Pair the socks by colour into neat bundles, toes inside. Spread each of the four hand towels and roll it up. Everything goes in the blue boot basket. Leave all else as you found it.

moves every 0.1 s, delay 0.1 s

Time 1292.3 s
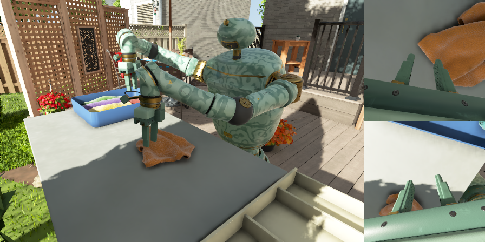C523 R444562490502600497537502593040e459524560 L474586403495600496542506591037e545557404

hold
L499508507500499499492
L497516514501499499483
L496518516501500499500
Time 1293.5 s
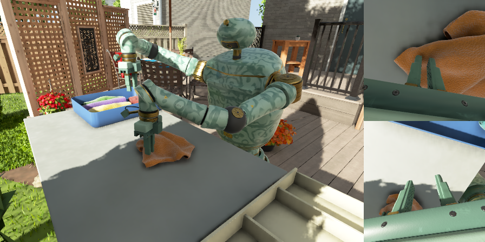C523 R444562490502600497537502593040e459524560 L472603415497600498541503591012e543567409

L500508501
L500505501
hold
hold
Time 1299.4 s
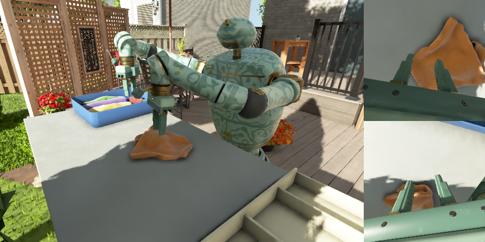C523 R445565478502600496539503592040e458525549 L482579410494600497446499584040e553547395

R502503489 L514497496501482499500
R502503489 L514497497501482498500
R502502488499500501500 L514497497501482499500
R501502489 L514498496501482499500
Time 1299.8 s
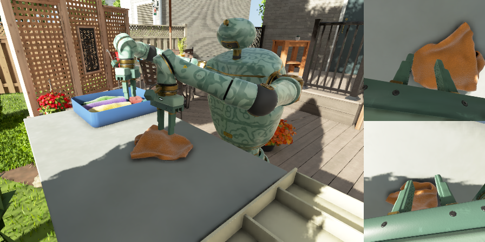C523 R446567472502600494540505592040e457526545 L488578409496600497425499566040e558543391

R502503489499501501500 L514497497501482499500
R502503489 L514497497501482499500
R502503489498501500500 L514497497502482499500
R502503489 L514497497502482498500
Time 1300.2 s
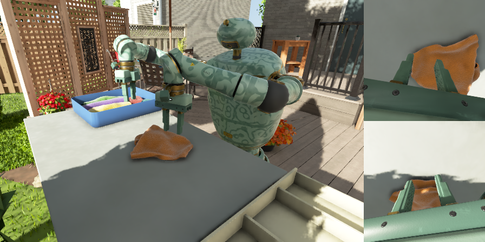C523 R446568467501600493541506591040e457527541 L494577407498600498409499542040e564539388

R501503489 L513497497501482498500
R501503489499501501500 L513498497501482499500
R503503487499501500500 L511499498501482500500
R504504486499500499500 L509501500500483500500
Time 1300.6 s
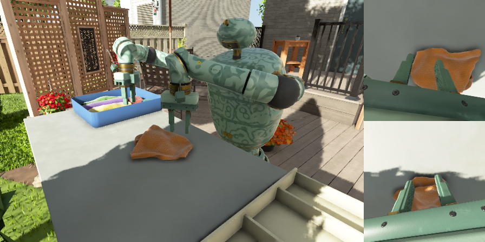C523 R447570462501600491542507590040e457528537 L499576405500600500401500515040e569536386

R504505485499500498500 L507502502500483499500
R503504486499501498500 L507502501500482499500
R504504486499501499500 L507502501500482500500
R504504485499501499500 L508501501500483500500e506499497
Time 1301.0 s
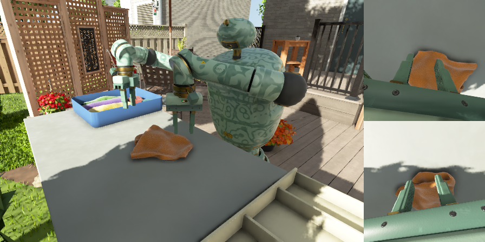C523 R448572455504599490543507590040e458530531 L502577406500600499401500488040e572533385

R504505485499501498500 L508501501500483500500
R504505485 L507502501500483500500
R504504486499500498500 L507502502500483500500
R504504486499501498500 L507502502500483500500
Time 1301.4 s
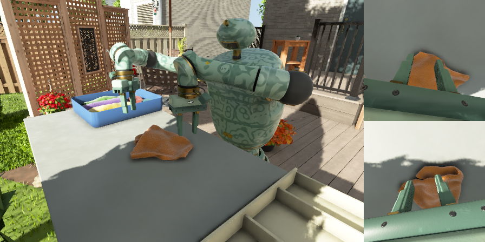C523 R450575448507599489544506590040e459532524 L505578406500600499407500462040e575532383

R503505486499501498500 L507501501501482500500
R503504485 L507502501501483500500
R504504485499501499500 L507502502500483500500
R504504486499501498500 L508502501500482500500
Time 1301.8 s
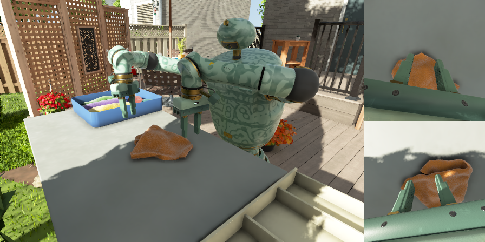C523 R451577442509599488545506589040e461533518 L508580406500600500421500439040e578530383

R504504486 L508501501500483500500
R504504485499501498500 L507501501500483499500
R504504485499501498500 L507502501500483499500
R504505486 L506502502500482500500
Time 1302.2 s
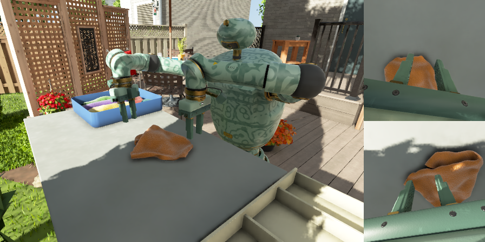C523 R452579435513598487547505588040e464535511 L511581406501600500440500420040e580528382

R504505489500500499500 L505502502500482501500
R503505492 L502503503500483501500
R502505494 L500503503500483500500
R502505494499500500500 L500503503500482500500
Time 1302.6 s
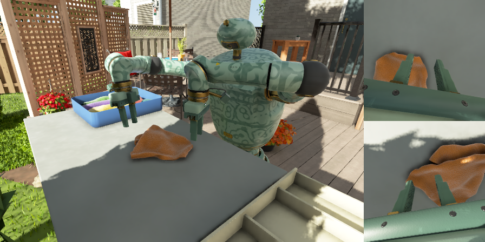C523 R454582431514598488547505588040e466537507 L512582407500600500464500407040e582526383

R502505493 L500503503500482501500
R503506493 L500503503500483501500
R503506493 L500503503500483501500
R502505494499500499500 L501503503500483501500
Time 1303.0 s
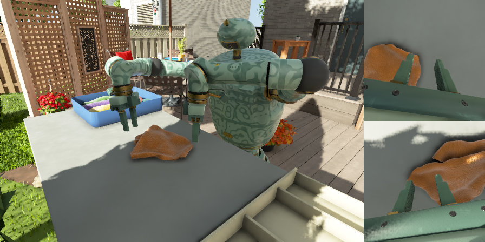C523 R454584427514598487547505588040e468539504 L512584408499600499490499400040e582524383

R503505494 L501503503500483501500
R503505493 L500503503500482501500
R503505493 L500502502500482501500
R503506493 L501503502500483501500
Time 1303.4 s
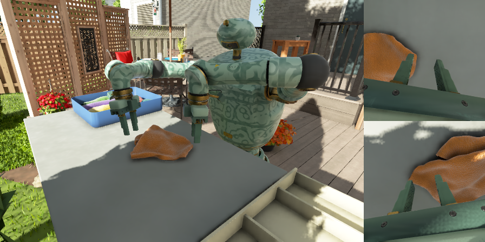C523 R456587424515598486546505588040e470540500 L512585409498600499518499402040e582522384

R502506494 L500503503500483501500
R502505494 L500503503500483501500
R502505493500501499500 L500502503500482501500
R503505493 L501503503500482501500
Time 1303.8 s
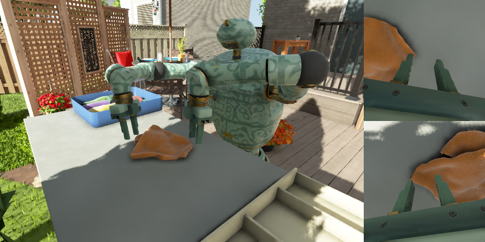C523 R456590421516598486547505588040e473542496 L512587410496600498544500410040e582520385

R503505494499500500500 L501503503500483501500
R503505494 L500502503500484500500
L500501502500490500500
R500500499500500500500
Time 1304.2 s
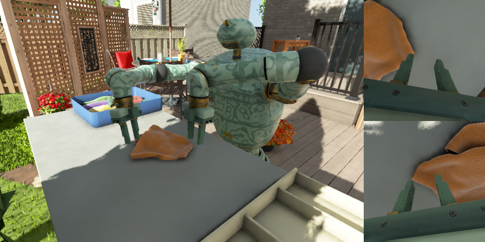C523 R457592419516598486547505588040e475544494 L512588411496600497562500422040e581518386

hold
R501499500
R501500499499500500500
R502505491496499498500
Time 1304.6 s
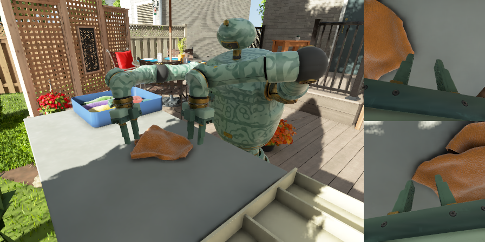C523 R457592418516598485547506588040e475544494 L512588411496600497562500422040e581518386

R504511483493498496497
R506514479491498496500
R505513479491499497500
R503510488494500498500
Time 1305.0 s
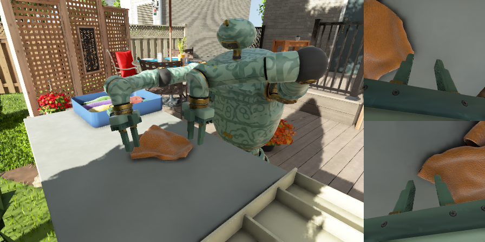C523 R459598410522594475545513588037e480549488 L512588411496600497562500422040e581519386

R501508496
R499508500
R501508500
R501508500
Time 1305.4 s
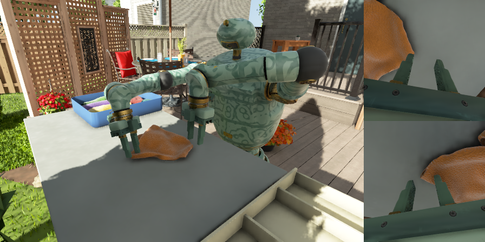C523 R459602409523593472546515588037e480551488 L512588411496600497562500422040e581519386

R500507501
R500504501
hold
hold
hold
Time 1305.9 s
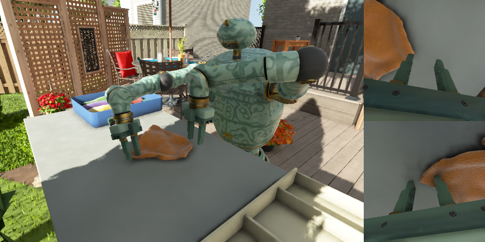C523 R459603409523593472546515588036e480553489 L512588411496600497562500422040e581519386

R500501500
hold
R500502500500499501500
hold
R500501501
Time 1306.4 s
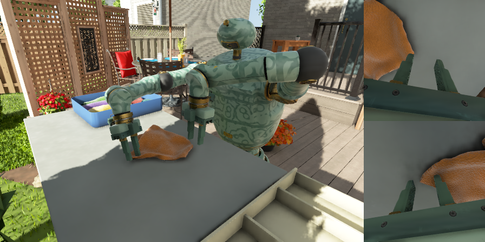C523 R459604409523593472545515588036e480553488 L512588411496600497562500422040e581519386

hold
R499502500
R500502501500500500497
hold
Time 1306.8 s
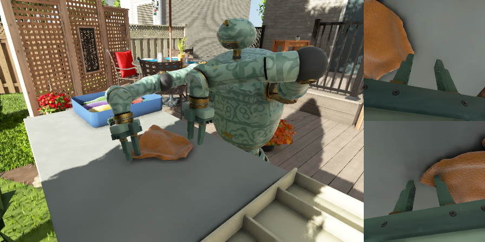C523 R459604409523593472545515588036e480553489 L512588411496600497562500422040e581519386

R500502502501500500496
R501502502
R501502502501500500496
R501502503
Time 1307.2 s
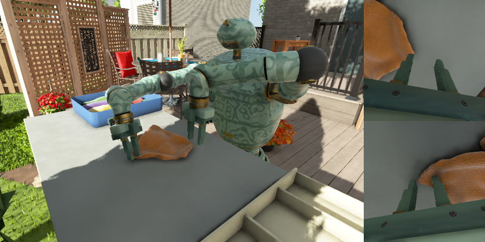C523 R460604410523594473545514588025e480553489 L512588411496600497562500422040e581519386

R501501503500499500495
R501502503
R500502502501500500497
R500502502
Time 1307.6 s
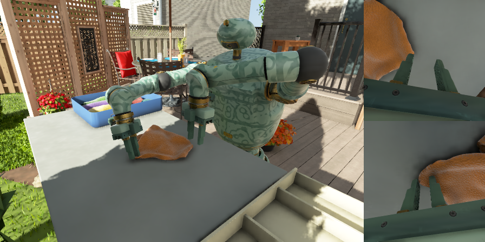C523 R460604411524594474544514589016e478553490 L512588411496600497562500422040e581519386

R501502502501500500497
hold
hold
R501501502
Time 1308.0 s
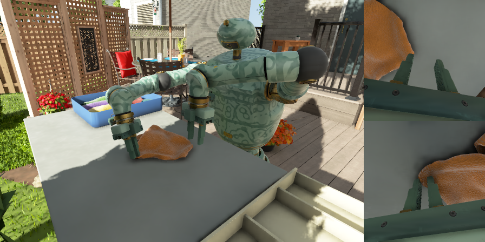C523 R460604411524594475544513589013e478553490 L512588411496600497562500422040e581519386

R501502502501500500497
R500502502
R500502502501500500497
hold
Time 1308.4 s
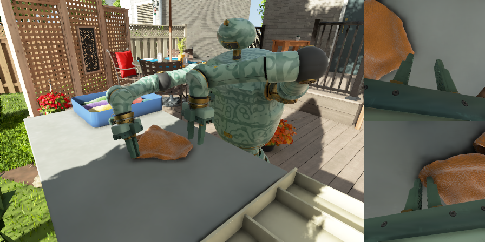C523 R460604411524594475544512589006e478553491 L512588411496600497562500422040e581519386

R500502502
R501502502
hold
hold
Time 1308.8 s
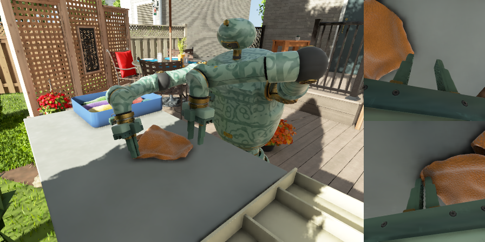C523 R460604412524594475544512589006e477553492 L512588411496600497562500422040e581519386

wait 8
R500500500500500500500
hold
hold
hold
R500499500
hold
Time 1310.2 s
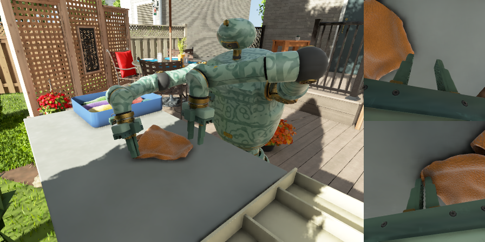C523 R460604412524594475544512589006e477553491 L512588411496600497562500422040e581519386

hold
hold
R500500501500500500503
hold
hold
